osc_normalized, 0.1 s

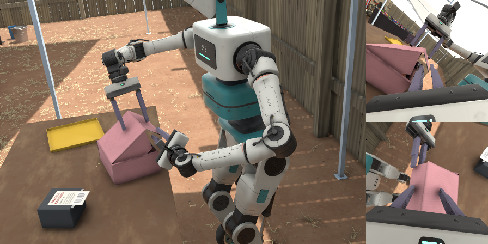R 452 7 971, -12 42 -90, 99 8 -9, 82. L 392 94 948, 8 -100 0, -64 -5 76, 22. Base. Camera 706 1440 1633, -27 -86 -42, -94 34 -9

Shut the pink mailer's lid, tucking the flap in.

[0.000, 0.000, 0.000, 0.000, 0.000, 0.000, -0.28, 0.005, 0.081, 0.002, 0.014, -0.007, 0.001, 0.66, 0.000, 0.000, 0.000]
